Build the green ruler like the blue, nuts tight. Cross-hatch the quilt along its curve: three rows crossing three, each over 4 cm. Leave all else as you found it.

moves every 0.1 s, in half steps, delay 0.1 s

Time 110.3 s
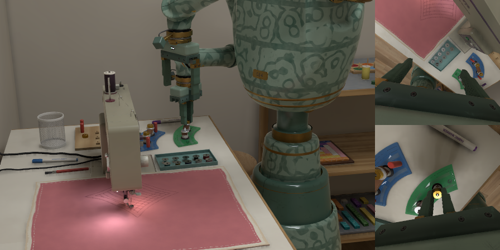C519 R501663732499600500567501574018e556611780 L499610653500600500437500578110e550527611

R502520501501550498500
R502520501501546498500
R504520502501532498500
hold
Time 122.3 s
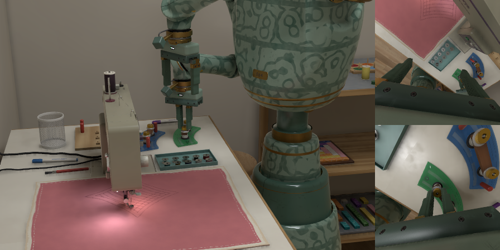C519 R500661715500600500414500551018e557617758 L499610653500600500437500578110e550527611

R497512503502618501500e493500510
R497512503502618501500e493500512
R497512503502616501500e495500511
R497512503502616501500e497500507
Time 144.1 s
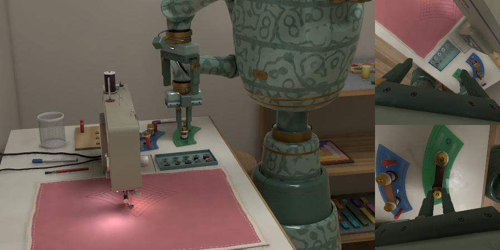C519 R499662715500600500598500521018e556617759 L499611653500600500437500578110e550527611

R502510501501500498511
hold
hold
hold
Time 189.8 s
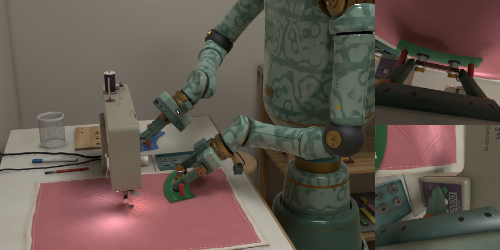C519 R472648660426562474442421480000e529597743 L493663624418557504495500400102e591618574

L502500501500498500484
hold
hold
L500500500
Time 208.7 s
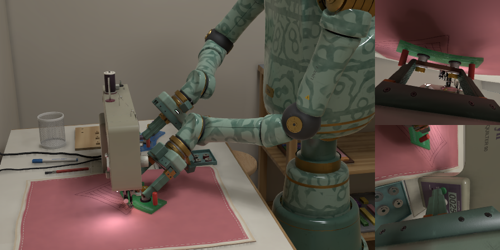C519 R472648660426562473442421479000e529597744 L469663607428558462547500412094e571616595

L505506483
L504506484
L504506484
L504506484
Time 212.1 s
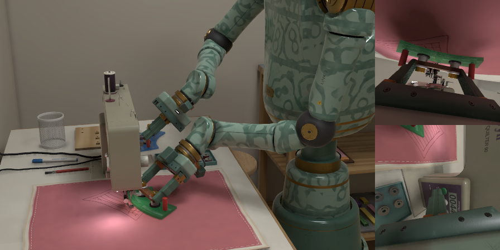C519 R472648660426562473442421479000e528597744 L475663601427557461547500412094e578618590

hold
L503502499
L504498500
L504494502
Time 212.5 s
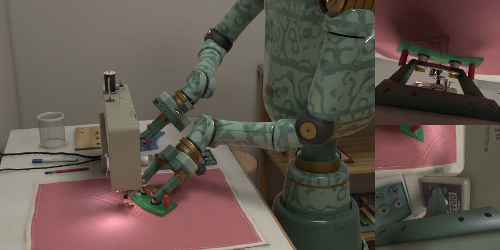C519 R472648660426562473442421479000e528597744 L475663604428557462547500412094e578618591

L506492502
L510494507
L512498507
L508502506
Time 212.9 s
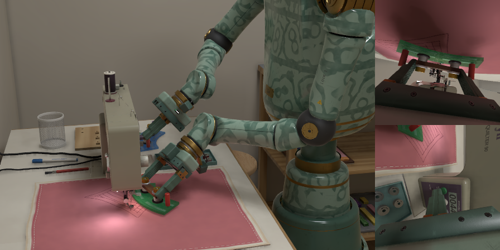C519 R472648660426562473442421479000e528597744 L477662604428558462547499412094e579618592

L503506503
L502508501
L497506501
L486506507
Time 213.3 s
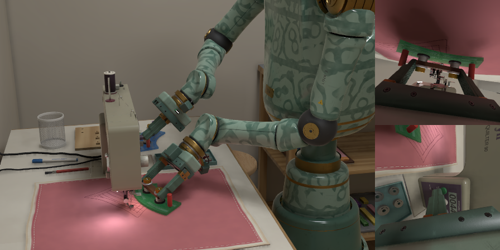C519 R472648660426562473442421479000e528597744 L478663605428558462547500412094e580618592

L473506512
L464506517
L465506516
L472506510
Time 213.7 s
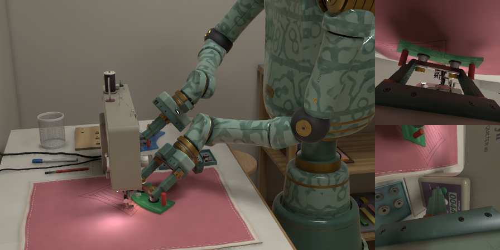C519 R472648660426562473442421479000e528597744 L473663607428557461547500412094e575617594

L477506503
L483506499
L487506495
L493506495
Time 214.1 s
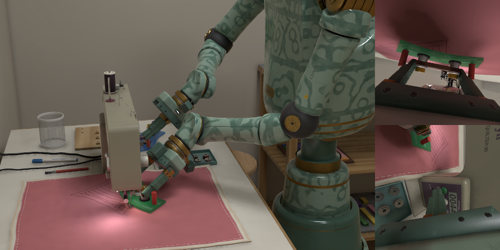C519 R472648660426562473442421479000e528597744 L467663609428557462547500412094e569615596

hold
hold
R490500498
R484500497
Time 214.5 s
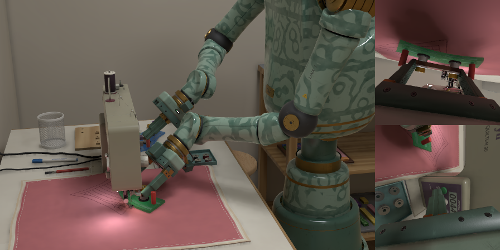C519 R472648660426562473442421479000e528597744 L467663609428558461547500412094e569615597

R488500497 L499506493
L502506490
R504500500 L505506487
R511500500 L506506485
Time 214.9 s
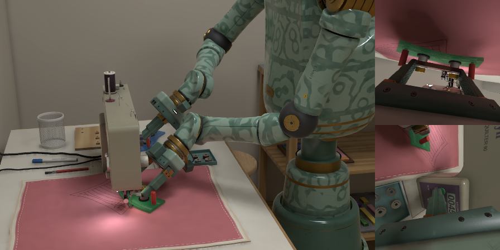C519 R471648660426562473442421479000e527597743 L467663609428558462547500412094e569615596

R508500501 L506506485
R504502500 L504506484
L504506484
L507506483
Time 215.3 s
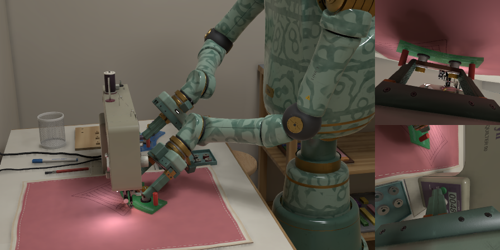C519 R472648660426562473442421479000e528597744 L469663607428558462546500411094e571616595

L507508483
L504508484
L504506484
L505506483
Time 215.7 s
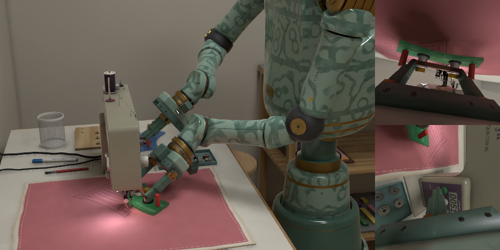C519 R472648660426562473442421479000e528597744 L470663605427557462546500411094e573616593

L505508483
L505508483
L505508483
L505508483
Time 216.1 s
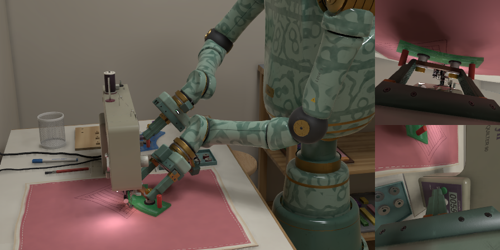C519 R472648660426562473442421479000e528597744 L471663604427557462546500411094e574617592

L505508483
L505508483
L504508484
L503508484
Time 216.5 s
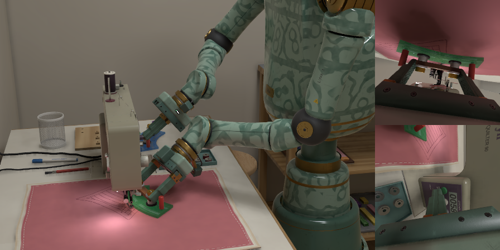C519 R472648660426562473442421479000e528597744 L473663602427557462546500411094e576617590

L503508482
L504508480
L503508482
R498500499 L503508482
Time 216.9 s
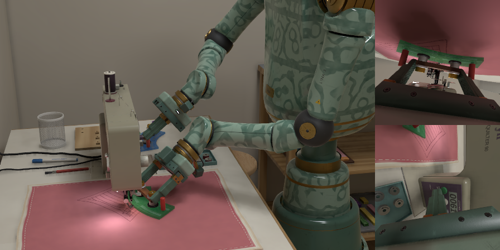C519 R472648660426562473442421479000e528597744 L474663600427557462546500411094e577618589

R490500498 L503508482
R484500497 L503508482
L502508486
hold
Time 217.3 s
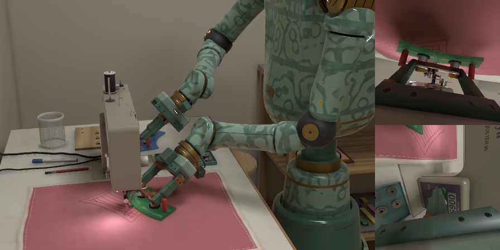C519 R471648660426562473442421479000e528597743 L475663599427557462546500411094e578618587

R504500500
R511500500
R509500499
hold
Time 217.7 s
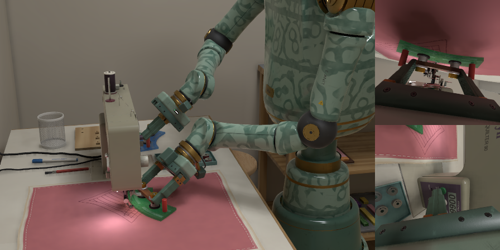C519 R472648660426562473442421479000e528597743 L475663599427557463546500411094e578618587

hold
hold
L501508492
L506508502
L513508516
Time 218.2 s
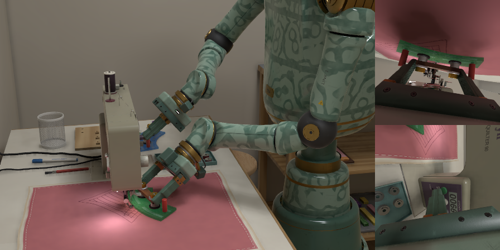C519 R472648660426562473442421479000e528597743 L475663598427557462546500411094e578618587

L520508530
L520508535
L514508523
L507506509
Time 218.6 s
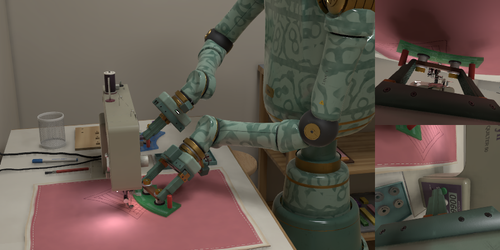C519 R472648660426562473442421479000e528597743 L478663604427557461547500412094e580618591

L504500500
L507494499
L509492493499508497500
L513492486500514500500
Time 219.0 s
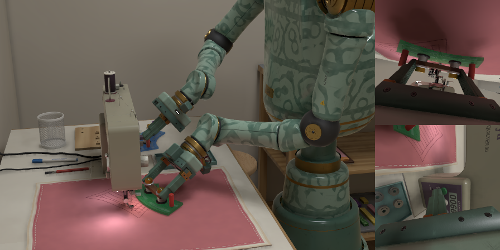C519 R472649660426562473442421479000e528597743 L479662604428558462546499411094e581618591

L519496476502524501500
L525500467500532500500
L526500463500538500500
L525498463500538500500
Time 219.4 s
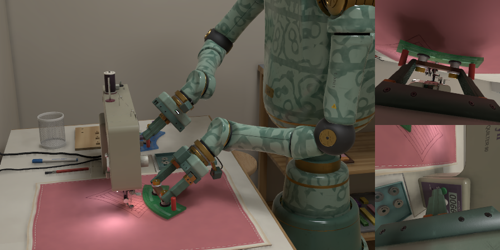C519 R472648660426562473442421479000e528597744 L483662599422558477528499404094e587619578

L516498461500538500500
L507500464500538500500
L498500464502538501500
L493498465502536501500
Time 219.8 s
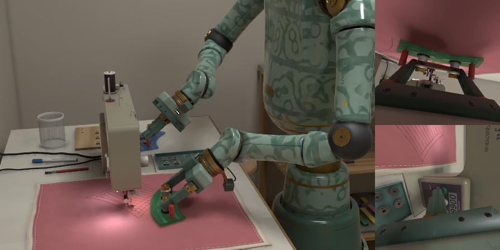C519 R472648660426562473442421479000e528597744 L486662592419558499500499400094e590613556

L491498466500538500500
L490500467500538500500
L486500472500538500500
L481498479500538500500
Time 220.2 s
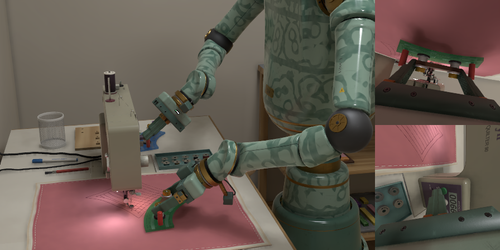C519 R472648660426562473442421479000e528597744 L484662585422558522472499404094e584602540

L478498486500536500500
L473498491500536500500
L472498499500538500500
L470498505500536500500
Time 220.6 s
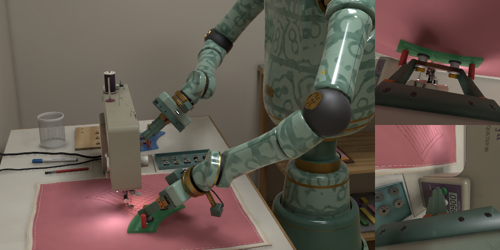C519 R472648660426562473442421479000e528597743 L480662583430558543447499415094e571590532

L470498513500530500500
L475498518497522501500
L488502512
L498506506
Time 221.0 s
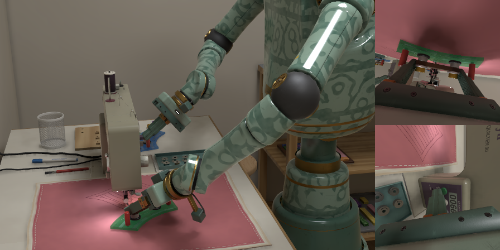C519 R472649660426562473442421479000e528597743 L474662586440558555432499427094e556582534

L502508501
L503510503500500500500
L510510513
L514510523
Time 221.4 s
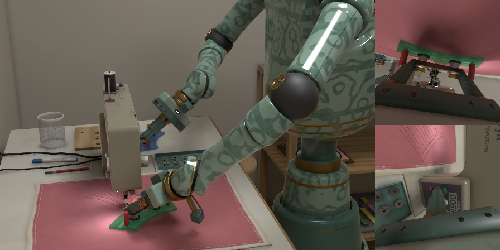C519 R472648660426562473442421479000e528597743 L474662586440557556432499427094e556582535

L510510524
L503510519
L500510511
hold
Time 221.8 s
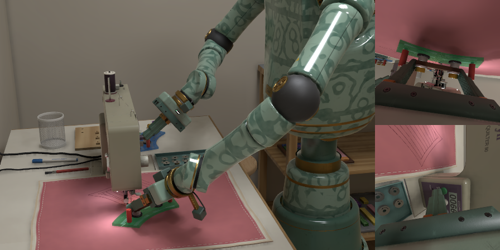C519 R472648660426562473442421479000e528597743 L475662590440557556432499427094e556584535

hold
L497508507
L493508510
hold
hold
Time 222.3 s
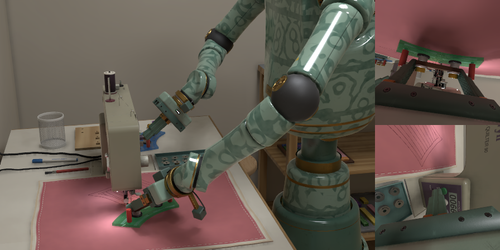C519 R472648660426562473442421479000e528597743 L475662590440557555432499427094e556583535

hold
R489500500 L496508509
R483500499 L497508507
R487500499 L496508505
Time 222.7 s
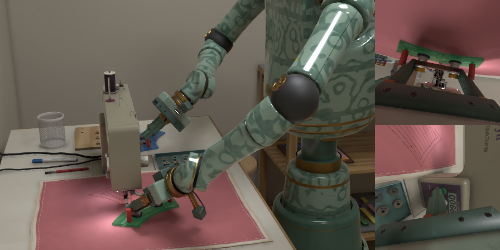C519 R471648660426562473442421479000e528597743 L475662590440558555432499427094e556583535

L493508501
R504500502 L490508498
R509500504 L487508495
R507502503 L485508494
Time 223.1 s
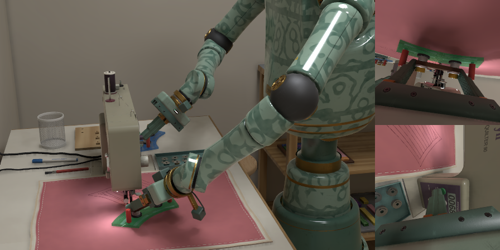C519 R472648660426562473442421479000e528597743 L475662590440557556431499427094e555583535

L487508495
L486508496
R498500499 L485508494
L485508494
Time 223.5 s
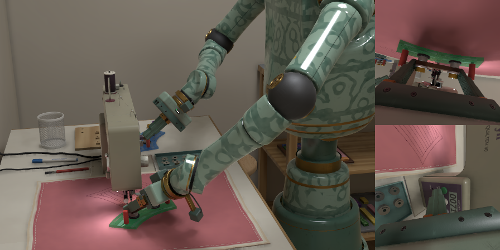C519 R472648660426562473442421479000e529597744 L474662588441557557431500428094e554582536

L482508490
L479508489
L478508486
L487506495
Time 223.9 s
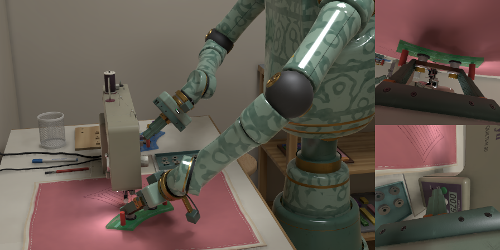C519 R472648660426562473442421479000e529597744 L472662586441557557431500428094e553582536

L488506497
L486508496
L487506495
L487506495
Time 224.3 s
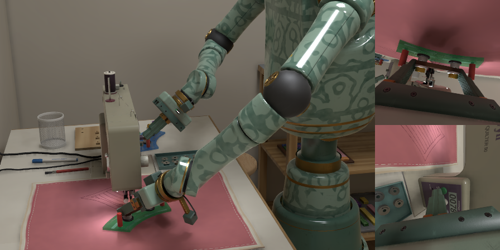C519 R472648660426562473442421479000e529597744 L470662585441557556431499428094e552582537

L487506495
L483506493
L481506490
L486506496
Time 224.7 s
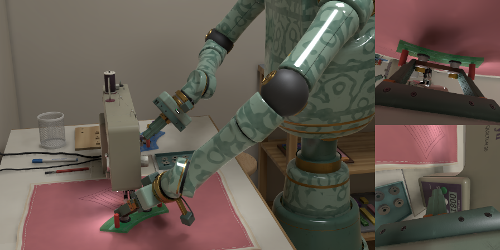C519 R472648660426562473442421479000e529597744 L469663583441557556431499428094e551581538

L488506497
L488506497
L486506496
R490500498 L488506497
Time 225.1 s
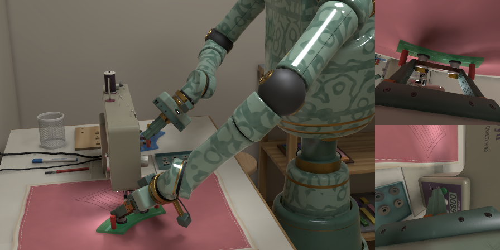C519 R472648660426562473442421479000e529597744 L467663582441557556431499428094e550581539

R484500497 L488506497
hold
hold
R504500502
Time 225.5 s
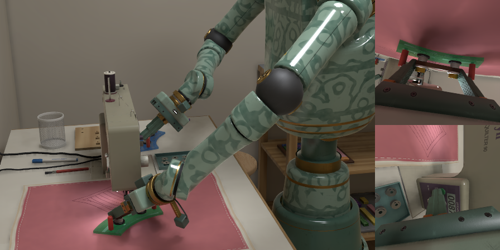C519 R471648660426562473442421479000e528597743 L466663581441557556431499428094e549581539

R510500502
R508500501
R504502502
hold
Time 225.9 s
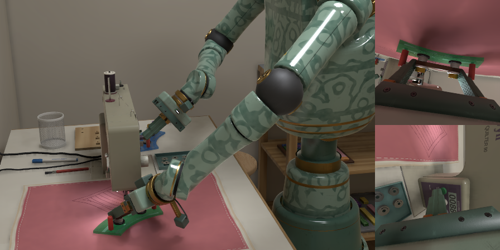C519 R472648660426562473442421479000e529597743 L466663581441557556431499428094e549581539

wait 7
L505508509
L516508518
L527508524
L531508529
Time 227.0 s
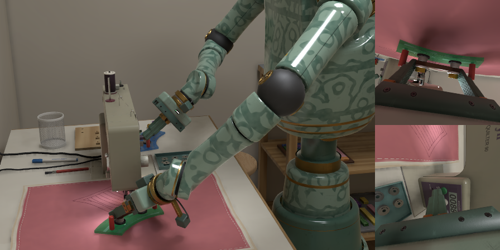C519 R472648660426562473442421479000e529597744 L467663582440557556432499427094e550582538

L529508528
L527508524
L519508517
L510506507
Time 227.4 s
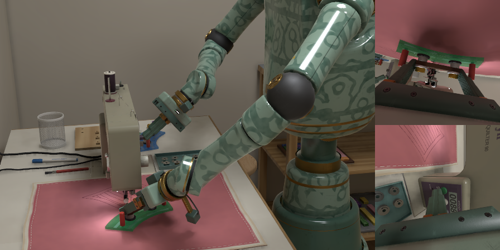C519 R472648660426562473442421479000e529597744 L472662587439557556432499427094e554583536

L504504502
L503500499
L503496497
L504494495
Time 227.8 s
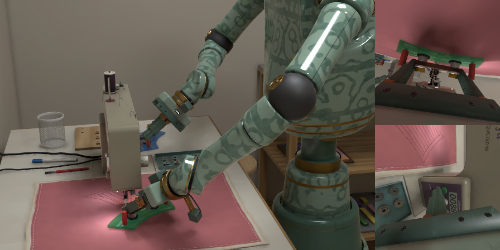C519 R472648660426562473442421479000e529597744 L473662587440557556432499427094e555583535

L508494492
L510498491
L509502495
L503504497
